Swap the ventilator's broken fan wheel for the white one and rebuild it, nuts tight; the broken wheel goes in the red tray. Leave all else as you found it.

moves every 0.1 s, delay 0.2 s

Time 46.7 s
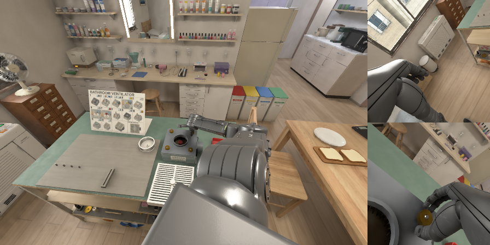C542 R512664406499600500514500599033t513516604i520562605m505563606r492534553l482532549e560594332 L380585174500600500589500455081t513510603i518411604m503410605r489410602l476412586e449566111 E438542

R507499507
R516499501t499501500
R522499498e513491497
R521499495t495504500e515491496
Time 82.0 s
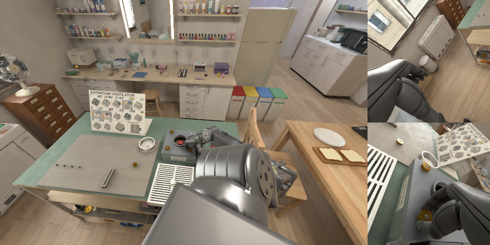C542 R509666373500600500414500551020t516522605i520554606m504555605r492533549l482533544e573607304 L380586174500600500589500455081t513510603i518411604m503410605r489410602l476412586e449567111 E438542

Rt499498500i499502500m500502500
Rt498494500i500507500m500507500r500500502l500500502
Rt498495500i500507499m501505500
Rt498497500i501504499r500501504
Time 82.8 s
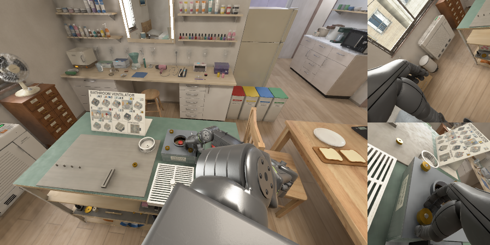C542 R510666373501600500414500551034t513516605i520563605m505562605r492534553l482533547e573607304 L380586174500600500589500455081t513510603i518411604m503410605r489410602l476412586e449567111 E438542

R486500497l500500501
R487499503l500500501
R495499509l500500501
R504499515
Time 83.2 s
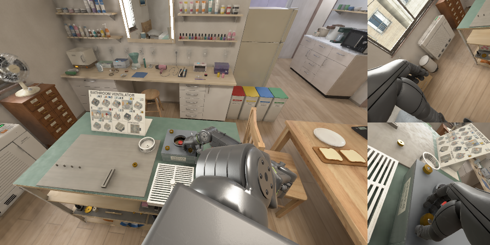C542 R507666371501600500414501551033t513517605i520562605m505562605r492534555l482533549e572608303 L380586174500600500589500455081t513510603i518411604m503410605r489410602l476412586e449567111 E438542

R509500519
R513499517t496505499
R516500510t493508499
R519501501t494509499m500501500
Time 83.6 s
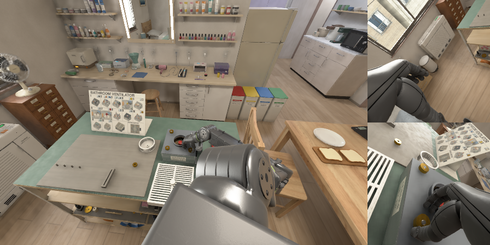C542 R508665376500600500414500551038t516511605i520562605m505561605r492534555l482533550e570608308 L380586174500600500589500455081t513510603i518411604m503410605r489410602l476412586e449567112 E438542

R520501494t498504499
R515499488t501500500
R503499483t502498500
R494499479
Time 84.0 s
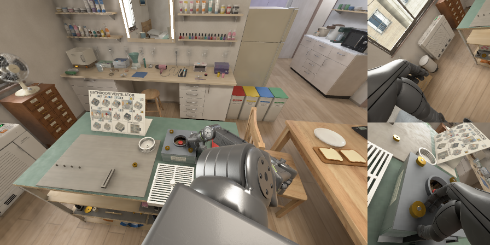C542 R513666375500600500414500551031t511519604i520562605m505562605r492534555l482533550e573607305 L380586174500600500589500455081t513510603i518411604m503410605r489410602l476412586e449567111 E438542

R489500475
R487500479i501493499
R485500489499499500500i500492499
R483500500i500497500m501493499
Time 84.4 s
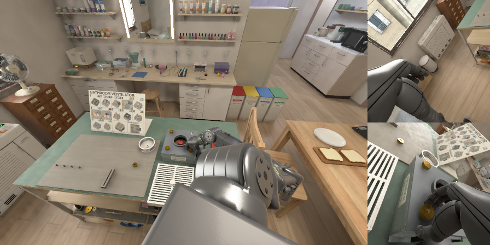C542 R512665370500600501414500552037t513517604i520566606m504567606r492534555l482533550e575607300 L380586174500600500589500455081t513510603i518411604m503410605r489410602l476412586e450567111 E438542

R483499510i500500501m501493499
R488500515m501498500
R498500518i500501500
R506500518m500501500
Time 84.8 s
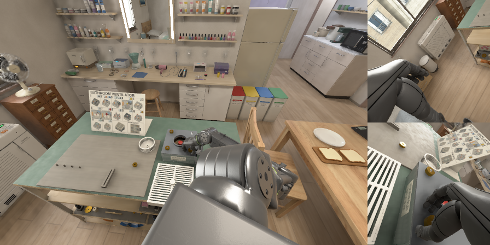C542 R506666370500600500414500551031t513517604i520561606m505561605r492534555l482533550e572608303 L380586174500600500589500455081t513510603i518411604m503410605r489410602l476412586e449567112 E438542

R510499519t498502500
R513499517t494504500
R516500510t493507500
R519501501t494508499
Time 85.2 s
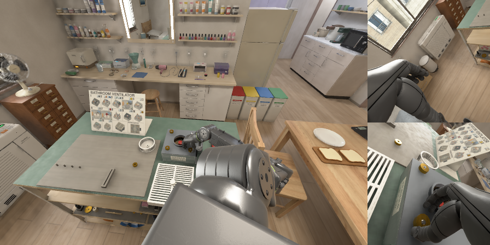C542 R508665376501600499414501551038t517511605i520562605m506562605r492534555l482533550e571608307 L380587174500600500589500455081t513510603i518411604m503410605r489410602l476412586e449567112 E438542

R520500493t498504500
R514499487t501500500
R503499483
R494500479t502498500
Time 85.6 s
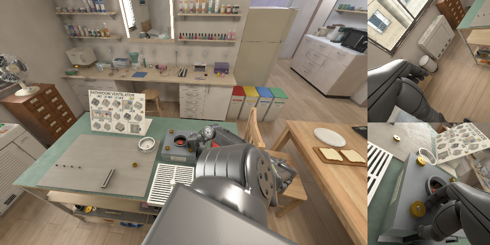C542 R514665375500600500414500551031t511518604i520562605m506562605r492534555l482533550e574606304 L380586174500600500589500455081t513510603i518411604m503410605r489410602l476412586e449567111 E438542

R489500475t501499500
R487500479i500493499
R485500489i500492499
R489500501i500497500m500493499
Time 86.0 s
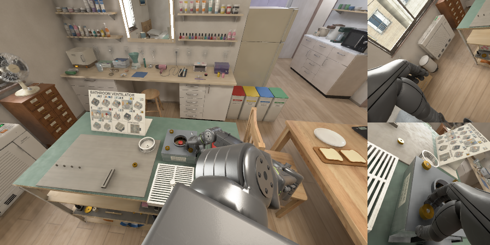C542 R512665370500600500414500551037t513517604i520565606m505567606r492534555l482533550e575607301 L380586174500600500589500455081t513510603i518411604m503410605r489410602l476412586e450567111 E438542

R498499513i500501500m500494499
R504500516
Rm500501500
R503500506m500501500
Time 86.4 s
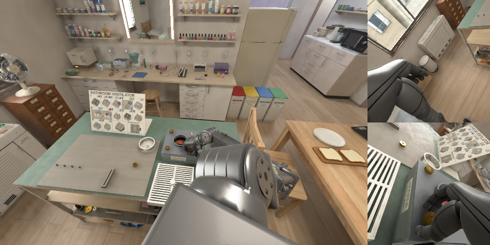C542 R509665371500600500414501551032t513517604i520562605m505561605r492534555l482533550e573607303 L380586174500600500589500455081t513510603i518411604m503410605r489410602l476412586e449567112 E438542

hold
hold
hold
R493499500
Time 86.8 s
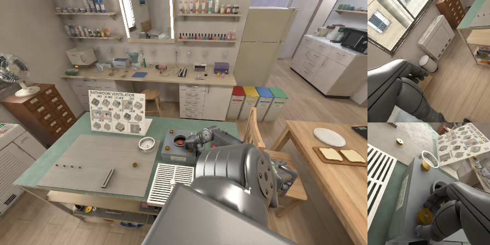C542 R510665373500600500414501551032t513517604i520562605m505562605r492534555l482533550e573607304 L380586174500600500589500455081t513510603i518411604m503410605r489410602l476412586e449567111 E438542

R487499502
R491499510
R501500517
R511500515
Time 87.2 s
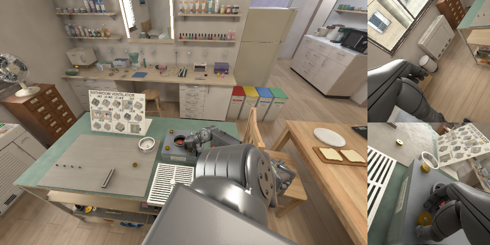C542 R507665373501600500414501551036t512513605i520562605m505562605r492534555l482533550e571608305 L380586174500600500589500455081t513510603i518411604m503410605r489410602l476412586e449567111 E438542

R517500507t498507499
R520500498t498507499
R519500490t500502500
R509499485
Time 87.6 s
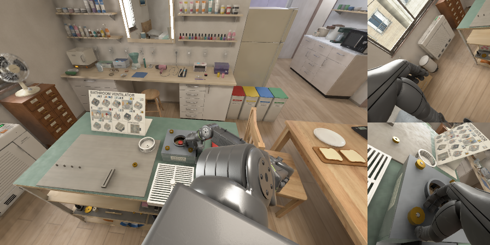C542 R511665377500600500414501551033t513516604i520562605m505562605r492534555l482533550e571607307 L380586174500600500589500455081t513510603i518411604m503410605r489410602l476412586e449567111 E438542

R498499481
R491500477500500500500t500499500
R488500476i501494500
R486500484i500492500
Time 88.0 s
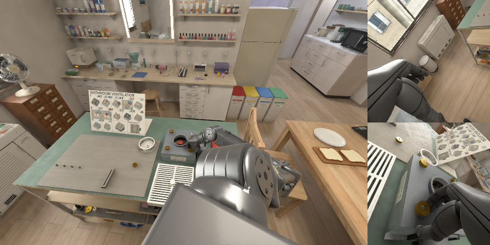C542 R513665372500600500414500551035t513517604i519568605m505562605r492534555l482533550e574606303 L380586174500600500589500455081t513510603i518411604m503410605r489410602l476412586e449567111 E438542

R484500494i500495500
R483500506i500499500m501493499
R484500513i500502500
R493500517i500502500m500499500
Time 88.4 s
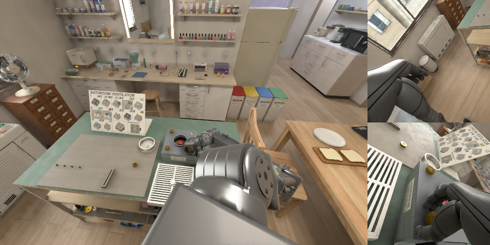C542 R507665369500600500414500551032t513516604i520560605m505562605r492534555l482533550e573608302 L380586174500600500589500455081t513510603i518411604m503410605r489410602l476412586e449567112 E438542

R502499518m500501500
R509499518
R512499519t496503500
R515500514t493505500
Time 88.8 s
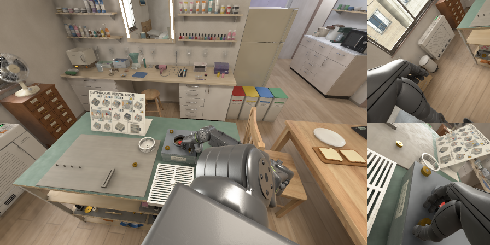C542 R506665373500600499414501551035t518513605i520562605m506561605r492534555l482533550e571608305 L380586174500600500589500455081t513510603i518411604m503410605r489410602l476412586e450567111 E438542

R518500506t492508499
R519501497t495508499
R518500490t500502500
R509499485t502499500
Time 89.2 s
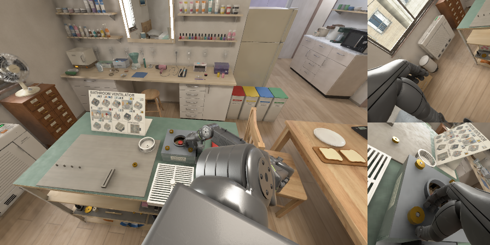C542 R511665377500600500414500551032t511517604i520562605m506562605r492534555l482533550e571607307 L380586174500600500589500455081t513510603i518411604m503410605r489410602l476412586e449567111 E438542

R498499481
R491500477
R488500476i501494499
R486500484i500492499
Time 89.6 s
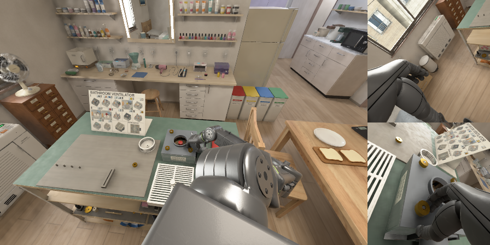C542 R512665371500600500414500551036t512517604i520568606m505563605r492534555l482533550e574606301 L380586174500600500589500455081t513510603i518411604m503410605r489410602l476412586e449567111 E438542

R484500494m500494499
R483499505i500499500m500493499
R484500512i500501500
R493500516m501500500
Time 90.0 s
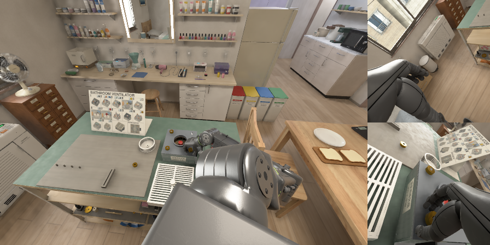C542 R508665368500600500414500551032t512517604i520560605m505563605r492534555l482533550e574608301 L380586174500600500589500455081t513510603i518411604m503410605r489410602l476412586e449567112 E438542

R502500518m500501500
R509500519
R511499520
R515499514t493504500i500501501
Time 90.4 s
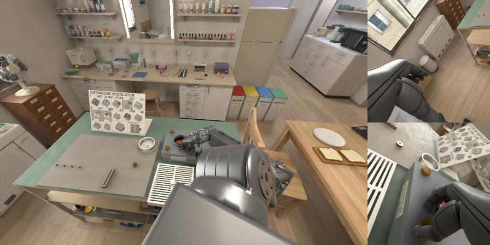C542 R506665374500600499414501551036t518513605i520561605m505562605r492534555l482533550e571608306 L380587174500600500589500455081t513510603i518411604m503410605r489410602l476412586e450567112 E438542

R518500506t492508499
R520501497t495508499
R518500490t499502500
R509499485t502499500
